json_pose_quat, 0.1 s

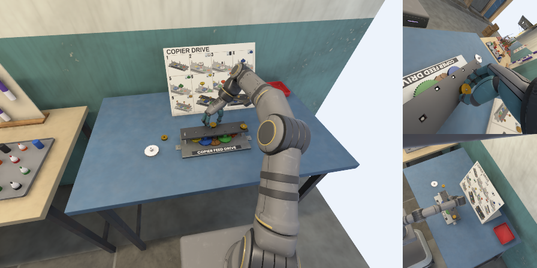R 532 14 75, 0 0 -100, -22 98 0, 23, tips 13 21 105, 20 56 105, 4 57 105. Base. Head -9 47. Camera 19 146 574, 68 -11 -73, -16 -99 0
{"arm": {"position": [0.532, 0.014, 0.075], "rotation": [0.001, -0.109, 0.994, -0.001], "gripper": 0.023, "thumb": [0.013, 0.021, 0.105], "index": [0.020, 0.056, 0.105], "middle": [0.004, 0.057, 0.105]}, "base": [0.000, 0.000, 0.000], "head": [-0.161, 0.814]}

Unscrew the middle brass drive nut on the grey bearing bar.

{"arm": {"position": [0.532, 0.013, 0.076], "rotation": [0.001, 0.148, 0.989, 0.002], "gripper": 0.026, "thumb": [0.014, 0.020, 0.105], "index": [0.020, 0.058, 0.105], "middle": [0.004, 0.060, 0.105]}}
